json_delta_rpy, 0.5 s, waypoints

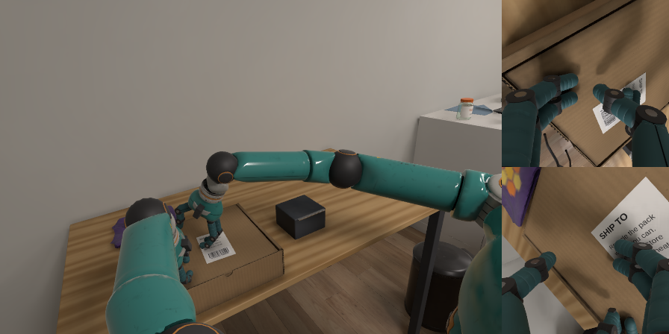R 746 9 919, 51 7 -86, -85 -16 -51, 64, tips 0 -42 146, 12 40 146, -12 39 146. L 690 101 904, 26 -41 -87, 46 -74 49, 16, tips 0 17 145, 12 -16 147, -12 -16 147. Base. Camera 248 439 1362, 52 -76 -39, -84 -53 -9

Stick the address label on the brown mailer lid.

{"right": {"position": {"x": -19.1, "y": 11.6, "z": -5.0}, "rotation": {"roll": 0.1, "pitch": 0.9, "yaw": 0.6}, "grip": 0.55, "thumb": {"thumb_x": 0.0, "thumb_y": 0.1, "thumb_z": 0.0}, "index": {"index_x": 0.0, "index_y": 4.7, "index_z": 0.5}, "middle": {"middle_x": 0.0, "middle_y": 5.2, "middle_z": 1.2}}, "left": {"position": {"x": -0.3, "y": 0.3, "z": -8.6}, "rotation": {"roll": 0.1, "pitch": 0.3, "yaw": 0.0}, "grip": 0.20, "thumb": {"thumb_x": 0.0, "thumb_y": -0.6, "thumb_z": 0.0}, "index": {"index_x": 0.0, "index_y": -8.5, "index_z": 2.5}, "middle": {"middle_x": 0.0, "middle_y": -6.7, "middle_z": 2.2}}, "base": {"forward": 0.6, "left": -0.3, "turn_left": 0.0}}
